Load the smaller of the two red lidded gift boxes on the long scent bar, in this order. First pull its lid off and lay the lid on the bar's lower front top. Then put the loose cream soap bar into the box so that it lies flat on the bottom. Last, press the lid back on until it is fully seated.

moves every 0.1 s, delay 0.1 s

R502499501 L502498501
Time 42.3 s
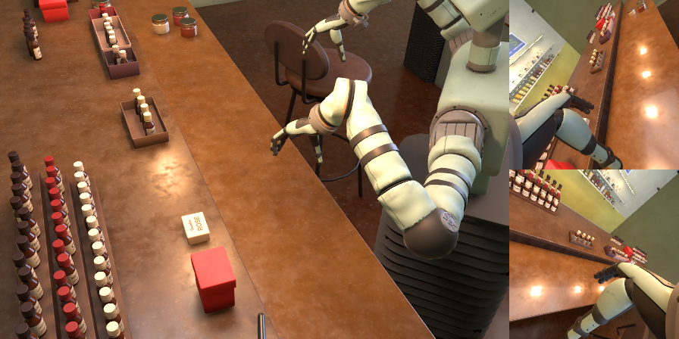C541 R541658545500600500409500541081t513490603i518589604m503590605e597618603 L521679471500600500591500459081t513510603i518411604m503411605e574667403

L500499498500499500500
L496500493500498500500
L490501486500495500500
L484502477500492500500
L479504470500489501500
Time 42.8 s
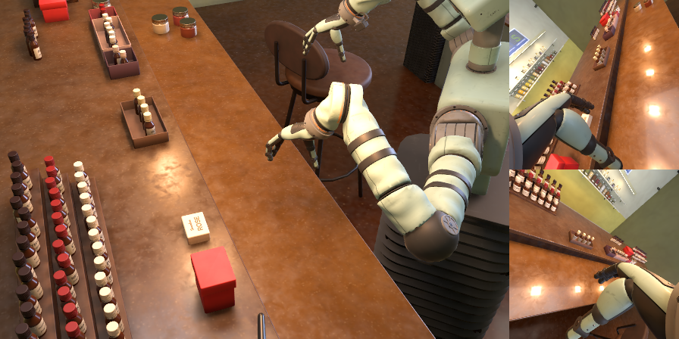C541 R541658545500600500409500541081t513490603i518589604m503590605e597618603 L517680466501600501594499465081t513510603i518411604m503411605e575669402

L475505465499487501500
L473505463499487500500
L473505463499487501500
L473505463499486501500
L473505463499487501500
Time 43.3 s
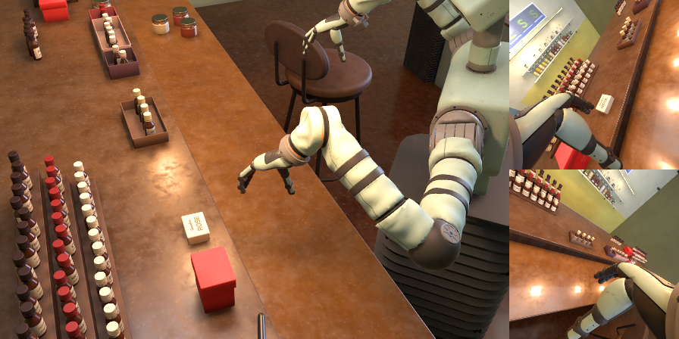C541 R541658545500600500409500541081t513490603i518589604m503590605e597618603 L502684446501600501599499488081t513510603i518411604m503411605e576673402

Re499500498 L473505463499488501500e494504503
L473506463500488501500
L473507463499487501500
L473508463499485501500
L476509467499486501500
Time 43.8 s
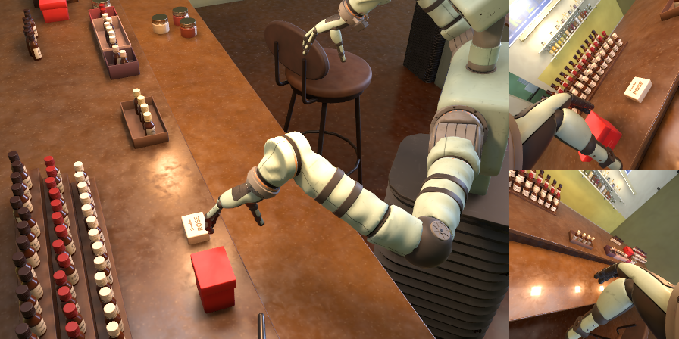C541 R541658545500600500409500541081t513490603i518589604m503590605e597618603 L486689425501600501599499512081t513510603i518411604m503411605e573673403

L479510470499488501500
L484507477499490501500
L490504486499494501500
L496501493499497502500
hold
